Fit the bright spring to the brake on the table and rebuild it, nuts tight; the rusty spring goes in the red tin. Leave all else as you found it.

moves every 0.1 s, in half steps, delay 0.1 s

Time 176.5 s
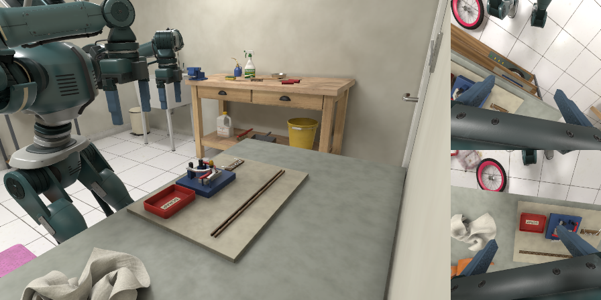C522 R447542409499600500523500597110e381498375 L451554499500600500525500597110e444499575

hold
B504499495
B513495482
B524489465
B534484450
B541481440
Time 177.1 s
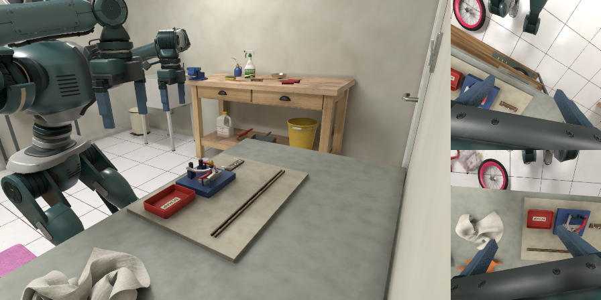C522 R447541398500600500530500595110e379498370 L457554487501600499532500595110e452499566

B544480435
B543480436
B538482443
B530486456
B519492471
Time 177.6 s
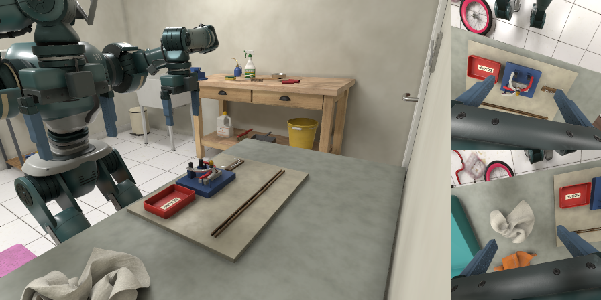C522 R439542360499600501552500586110e367498349 L470554445500600500553500585110e483499523

B508497488
hold
hold
hold
hold
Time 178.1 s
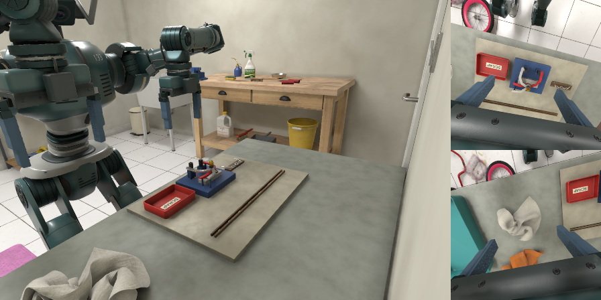C522 R437542356500600500554500584110e364498345 L471554439500600500556500583110e489499512

hold
hold
L519510498500500500460
L544522494500500500460
L570538492501502502460
L584550491500502500460
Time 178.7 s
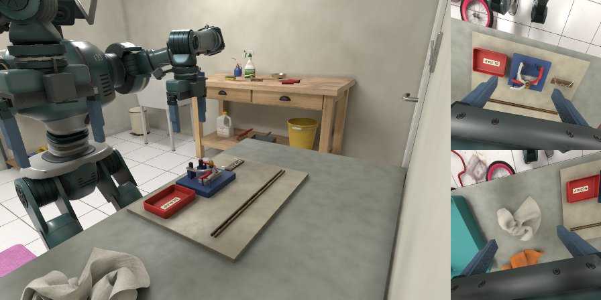C522 R437542356499600500554500584110e364498345 L477557438500600500556500583095e489501513

L577560491500500500460
L558564493500500500460
L531550494500502500467
L510528497
L500512500
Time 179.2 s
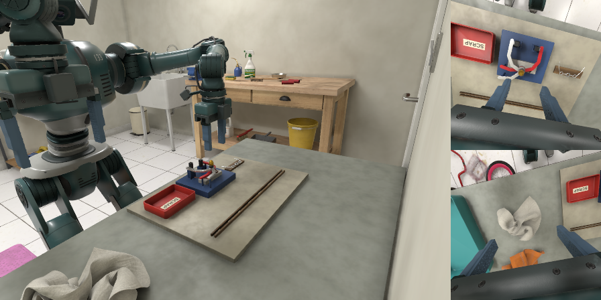C522 R438542356499600500554500584110e364498345 L492572436499600500557500582050e491510511

hold
hold
hold
L488526494500502497482
L476552488500506497500e501514482
L481558492
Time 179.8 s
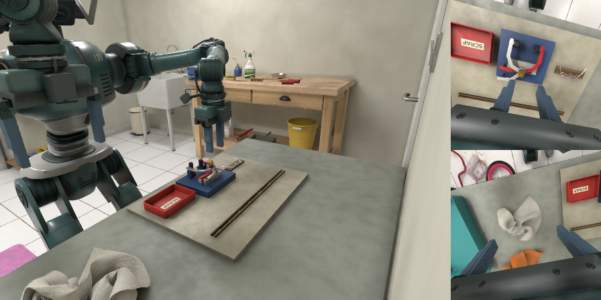C522 R437542356499600500554500584110e364498345 L491575435500600500557500582039e492512511

L495544496
L500526500
hold
hold
L500498500500500500485
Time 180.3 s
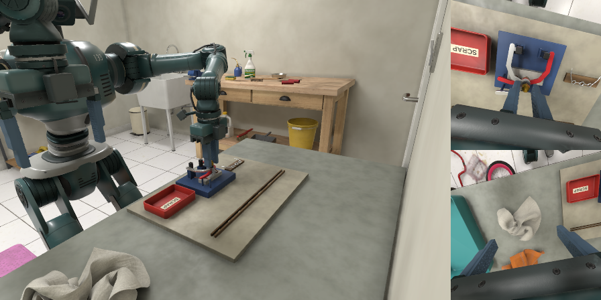C522 R438542356499600500554500584110e364498345 L489585434501600500559500581022e492515508

hold
hold
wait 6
L501500502
hold
hold
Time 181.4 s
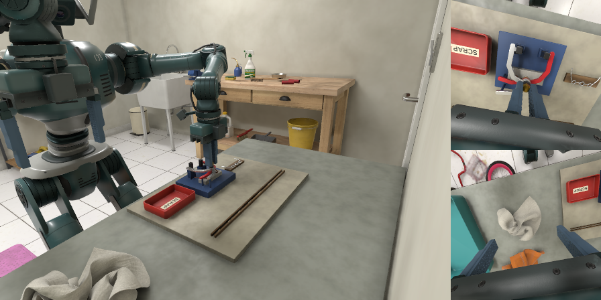C522 R437542356499600500554500584110e364498345 L489584434500600500559500581012e492515508

L501498502500452500500
L501498502500404500500
L501498502500386500500e500492503
L501498502500384500500
L501498502502384499500
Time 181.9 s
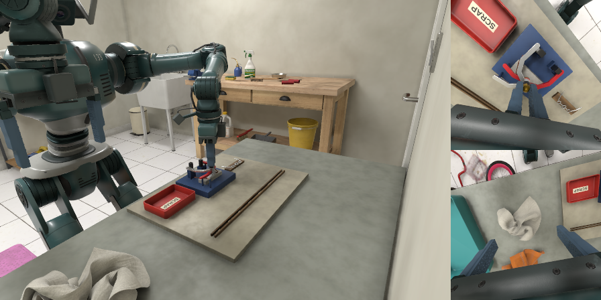C522 R437542355500600500554500584110e364498345 L489584434500600500496500600012e492515508

L500498500500384497500
L500498500500384497500e499490498
L500498500500384500500
L500498500500386500500
L502498499499386498500
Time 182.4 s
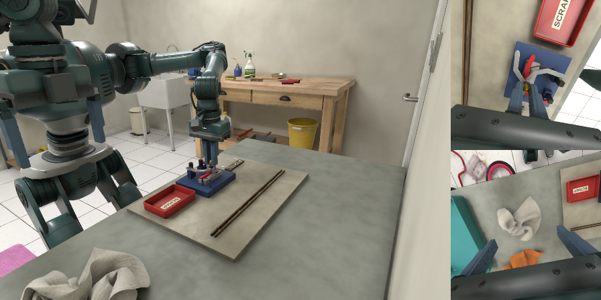C522 R437542356499600500554500584110e364498345 L489584434500600500409500542012e492513508

L502496499499386498500e499490498
L502496499500384497500
L502496499500384497500
L503496500499386498500e498488501
L503496500499386498500
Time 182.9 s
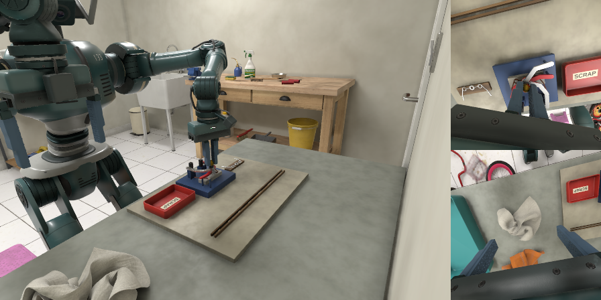C522 R437542356499600500554500584110e364498345 L489584434500600500420500440012e491512508

L503496500502384499500
L503496500502384499500
L503496500500386497500
L503496500500386497500e498484497
L503496500500384497500
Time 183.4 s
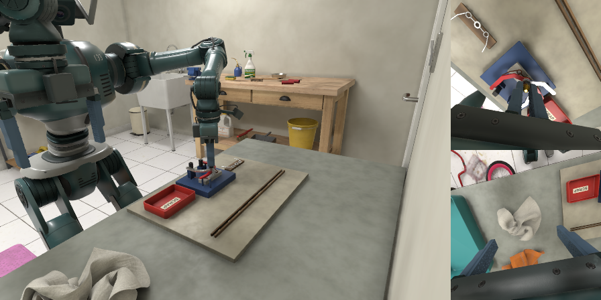C522 R437542355499600500554500584110e364498345 L489584434500600500516500401012e491510507

L503494500502384499500
L503494500500392500500
L503494500499434498500
L503494500500476497500
hold
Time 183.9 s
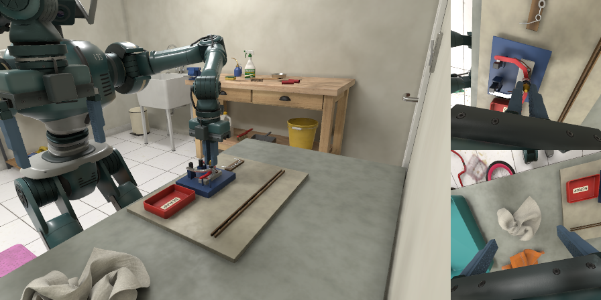C522 R438542355499600500554500584110e364498345 L489584434500600500584500446012e491508507

L503496500500500500500
hold
hold
L500500500500500500500
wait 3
L500500500500500500510
L500500500500500500508
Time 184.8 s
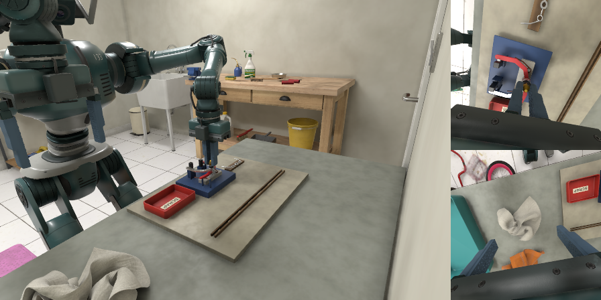C522 R437542356499600500554500584110e364498345 L489584434500600500585500447012e491508507

hold
hold
L500500500500504500500
L501500502500542500500
L501500504500586500500
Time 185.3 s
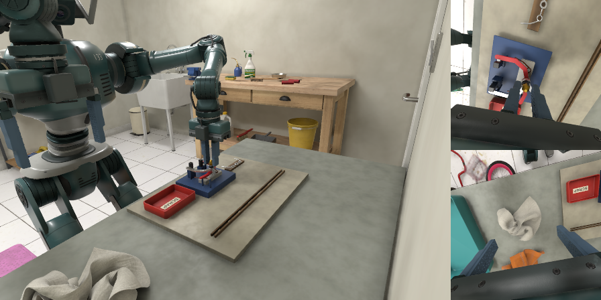C522 R437542356499600500554500584110e364498345 L489584434500600500584500446020e491508507

L500500503500610500500
L500500500500614500500
L500500500500616500500e500504497
L500500500500616500500
L500500500500616500500
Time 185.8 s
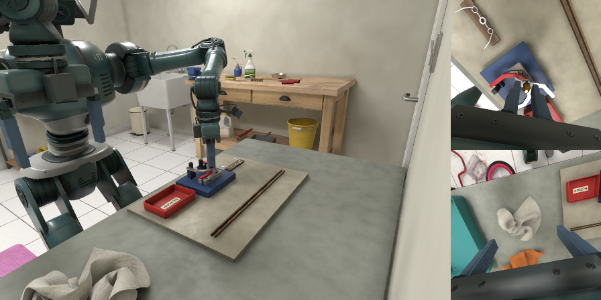C522 R437542356499600500554500584110e364498345 L489584435500600500504500400020e491510508

L500500500501614502500
L500500500501614502500
L500500500500616500500e500500500
L500500500500616500500
L500498500498616501500
